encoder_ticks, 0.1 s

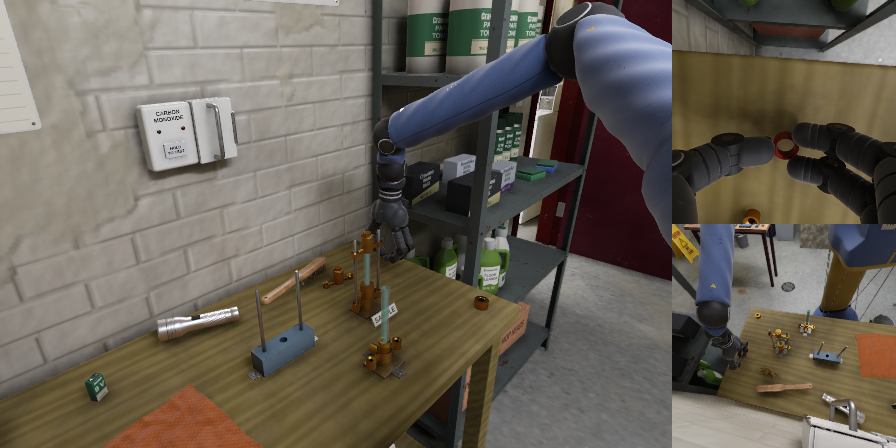R joints -37 114 5 82 -55 22 -64, 638 -864 873, 4 -1 -100, -96 29 -4, 11, tips 0 -19 159, 15 16 161, -15 14 160. Torso joints 653. Base. Camera 250 100 1415, 46 -80 -39, -87 -48 -3
1624,3350,2105,2981,1418,2299,1317,11,0,-19,159,15,16,161,-15,14,160,653,0,0,2048

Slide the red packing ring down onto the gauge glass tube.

1643,3347,2098,2995,1409,2293,1320,0,0,-18,158,15,12,159,-15,12,159,653,0,0,2048
